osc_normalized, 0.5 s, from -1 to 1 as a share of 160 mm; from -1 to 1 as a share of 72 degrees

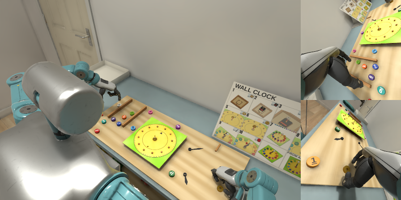R 454 -362 28, 0 0 -100, 42 91 0, 21, tips 16 22 106, 17 72 107, 6 44 74. L 470 287 151, 0 0 -100, -81 58 0, 52, tips 16 -1 124, 15 -91 125, 6 -44 74. Base. Camera -8 -421 801, 58 52 -62, 64 -77 -4

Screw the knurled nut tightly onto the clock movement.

[0.000, 0.002, -0.114, 0.000, 0.000, 0.000, 0.55, 0.000, 0.000, 0.000, 0.000, 0.000, 0.000, 0.000, 0.000, 0.000, 0.000, 0.000, 0.000, 0.000, 0.000, 0.000, 0.50, -0.004, -0.118, 0.002, 0.000, 0.092, 0.003, 0.000, 0.000, 0.000, 0.000, 0.000, 0.000]
